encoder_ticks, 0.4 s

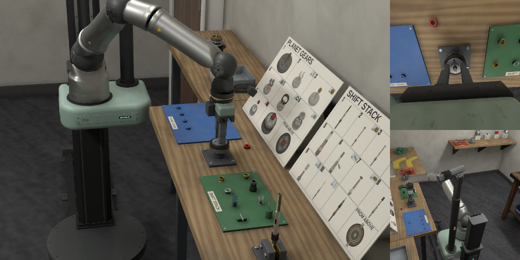R joints -16 46 32 74 -25 67 -41, 552 353 67, 0 0 -100, 100 2 0, 26. Torso joints 515. Base. Camera 2030 -78 865, -87 21 -45, 22 98 3
1869,2570,2417,2894,1768,2805,1580,26,515,0,0,2048

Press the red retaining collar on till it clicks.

1869,2560,2420,2883,1774,2824,1576,34,515,0,0,2048
